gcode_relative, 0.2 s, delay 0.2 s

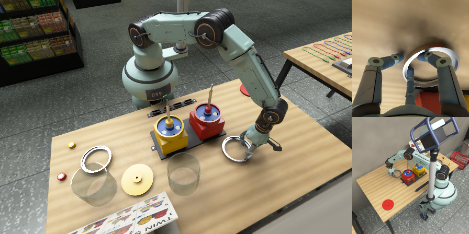R 542 267 16, -3 -5 -100, -30 -95 6, 35, tips 0 -25 146, 22 13 147, -22 13 146. Base. Camera 793 -185 718, -61 24 -76, 39 92 -3

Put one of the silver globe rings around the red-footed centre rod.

G91 G1 X0.0 Y0.0 Z0.0 A0.0 B0.0 C0.0 S24.2
M100 (thumb) 0.0 1.0 0.0
M100 (index) -1.6 -0.8 0.1
M100 (middle) 2.0 -0.5 0.1
